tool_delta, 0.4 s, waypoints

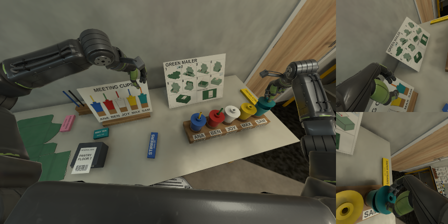R 558 458 425, 13 96 -26, 42 19 89, 22, tips 15 28 124, 23 65 125, 5 65 125, -11 43 56, -22 42 51. L -124 327 394, -1 100 4, -38 4 -92, 24, tips 15 -27 124, 23 -66 126, 6 -66 125, -10 -40 66, -21 -39 60. Base. Head 3 54. Camera 631, 0 81 59, 100 0 0

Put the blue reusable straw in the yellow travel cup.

R500500500500500500485t500509498i499497499m500494498r500500500l501500500 L355534496499499481501t500500500i501500499m500500500r500501499l500500500 B500500500
